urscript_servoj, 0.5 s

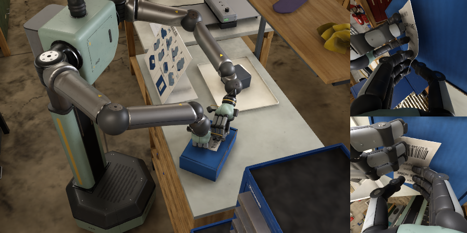R joints 92 30 -108 81 -51 24 -129, 596 -61 107, -6 49 -87, 9 -87 -49, 15, tips 0 -17 145, 23 16 146, 0 16 147, -23 16 147. L joints 82 22 -113 63 -11 41 41, 664 -46 118, 1 -86 -51, 43 46 -78, 0, tips 0 13 144, 23 1 146, 0 -1 147, -23 0 145. Torso joints 809. Base. Camera 828 -1004 1225, -25 65 -72, 94 35 -1
servoj([1.5977, 0.5215, -1.8827, 1.4165, -0.8879, 0.4135, -2.2532]) # right
rq_move(225) # right
set_thumb([0.000, -0.017, 0.145]) # right
set_index([0.023, 0.016, 0.146]) # right
set_middle([0.000, 0.016, 0.147]) # right
set_ring([-0.023, 0.016, 0.147]) # right
servoj([1.4321, 0.3843, -1.9644, 1.0989, -0.1916, 0.7170, 0.7201]) # left
rq_move(255) # left
set_thumb([0.000, 0.013, 0.144]) # left
set_index([0.023, 0.001, 0.146]) # left
set_middle([0.000, -0.001, 0.147]) # left
set_ring([-0.023, 0.000, 0.145]) # left
set_torso([0.809])
set_base([0.000, 0.000, 0.0000])

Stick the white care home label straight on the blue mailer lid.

servoj([1.5752, 0.5052, -1.8903, 1.3896, -0.8712, 0.4084, -2.2643]) # right
rq_move(224) # right
set_index([0.023, 0.016, 0.147]) # right
set_middle([0.000, 0.015, 0.146]) # right
set_ring([-0.023, 0.016, 0.146]) # right
servoj([1.4287, 0.3798, -1.9647, 1.0886, -0.1907, 0.7224, 0.7195]) # left
set_thumb([0.000, 0.007, 0.142]) # left
set_index([0.023, 0.004, 0.145]) # left
set_middle([0.000, 0.008, 0.143]) # left
set_ring([-0.023, -0.001, 0.145]) # left
set_base([0.000, 0.000, -0.0002])
